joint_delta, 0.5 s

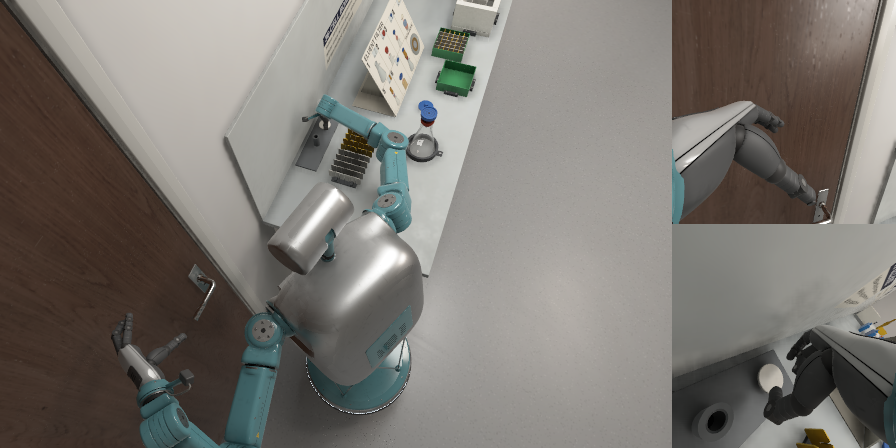R joints 73 51 -56 68 40 -71 55, 651 -487 848, 0 0 -100, 77 -64 0, 31, tips 15 15 109, 16 79 109, 6 43 74. L joints 108 128 -22 112 137 -80 50, 205 404 1328, 57 -60 -56, -82 -45 -34, 96, tips 15 12 123, 21 -106 124, 4 -106 125. Torso joints 224. Base. Camera -261 260 2262, 35 -29 -89, -70 -71 -5

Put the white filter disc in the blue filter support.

R486496499491494518504501t500500500i500500500m500500500 B500500500
